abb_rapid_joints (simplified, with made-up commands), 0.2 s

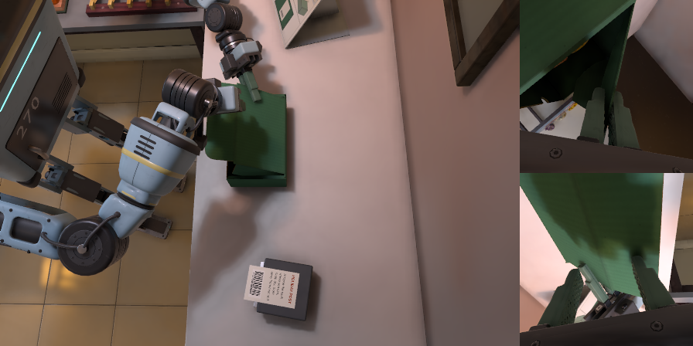R joints 98 6 -75 87 76 -80 151, 485 107 194, 8 37 -93, -95 -25 -19, 54. L joints 64 62 -69 110 113 -9 72, 519 177 127, 56 -77 -31, 60 12 79, 7. Torso joints 455. Base. Camera 736 -255 1005, -16 27 -95, 96 27 -9
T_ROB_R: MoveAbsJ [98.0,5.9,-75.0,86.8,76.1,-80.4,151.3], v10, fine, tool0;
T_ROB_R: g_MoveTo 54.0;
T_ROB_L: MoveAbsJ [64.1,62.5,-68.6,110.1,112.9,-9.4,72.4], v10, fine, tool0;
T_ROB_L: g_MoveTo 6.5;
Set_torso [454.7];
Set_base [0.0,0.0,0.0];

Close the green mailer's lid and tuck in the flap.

T_ROB_R: MoveAbsJ [95.3,6.9,-76.8,88.6,72.3,-77.9,151.9], v150, fine, tool0;
T_ROB_R: g_MoveTo 54.5;
T_ROB_L: MoveAbsJ [64.1,62.4,-68.2,109.7,113.6,-9.8,72.8], v10, fine, tool0;
T_ROB_L: g_MoveTo 0.0;
